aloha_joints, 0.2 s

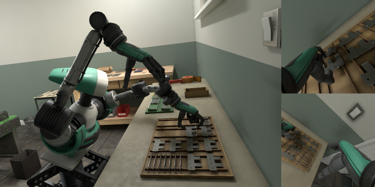R joints 159 49 -79 65 -92 109 -164, 554 -350 1174, -1 0 -100, 100 0 -1, 96, tips 15 -12 123, 21 106 124, 4 106 125, -13 107 122, -28 104 102. L joints 127 7 -86 69 66 -81 63, 692 -67 884, 4 -1 -100, -100 0 -4, 33, tips 16 -14 109, 16 -80 110, 6 -43 74, -10 -40 66, -22 -39 59. Torso joints 62. Base. Camera 685 -961 1304, -22 94 -25, 97 20 -13
[2.217, 0.115, -1.508, 1.198, 1.144, -1.411, 1.108, 0.34, 0.016, -0.014, 0.109, 0.016, -0.080, 0.110, 0.006, -0.043, 0.074, -0.010, -0.040, 0.066, -0.022, -0.039, 0.059, 2.783, 0.855, -1.371, 1.130, -1.610, 1.906, -2.861, 1.00, 0.015, -0.012, 0.123, 0.021, 0.106, 0.124, 0.004, 0.106, 0.125, -0.013, 0.107, 0.122, -0.028, 0.104, 0.102, 0.062, 0.000, 0.000, 0.000]

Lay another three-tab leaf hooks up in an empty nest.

[2.212, 0.117, -1.510, 1.202, 1.140, -1.408, 1.112, 0.34, 0.016, -0.014, 0.109, 0.015, -0.079, 0.109, 0.006, -0.043, 0.074, -0.010, -0.040, 0.065, -0.021, -0.039, 0.059, 2.783, 0.855, -1.371, 1.130, -1.610, 1.906, -2.861, 1.00, 0.015, -0.012, 0.123, 0.021, 0.106, 0.124, 0.004, 0.106, 0.125, -0.013, 0.107, 0.122, -0.028, 0.104, 0.102, 0.061, 0.000, 0.000, 0.000]
